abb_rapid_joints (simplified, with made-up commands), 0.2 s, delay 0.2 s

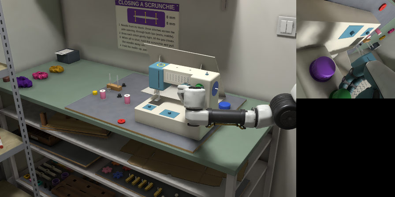R joints 28 4 63 -70 -84 -27, 473 -446 1012, -48 -88 1, 76 -42 -50, 23, tips 15 28 124, 24 67 125, 6 66 124, -10 42 56, -22 41 51. Torso joints 431. Base. Camera 546 835 1570, 9 -90 -42, -100 -9 -2
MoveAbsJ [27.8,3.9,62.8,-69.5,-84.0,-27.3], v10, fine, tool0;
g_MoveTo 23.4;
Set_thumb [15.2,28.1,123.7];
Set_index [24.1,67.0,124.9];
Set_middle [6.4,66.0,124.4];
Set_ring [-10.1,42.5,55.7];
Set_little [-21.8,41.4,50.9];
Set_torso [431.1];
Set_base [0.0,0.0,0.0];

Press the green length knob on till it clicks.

MoveAbsJ [27.9,3.7,62.5,-69.6,-84.0,-27.1], v10, fine, tool0;
g_MoveTo 8.2;
Set_thumb [18.1,53.8,114.0];
Set_index [22.2,55.1,121.2];
Set_middle [6.1,54.1,119.5];
Set_ring [-10.6,42.0,56.0];
Set_little [-21.4,41.4,50.9];
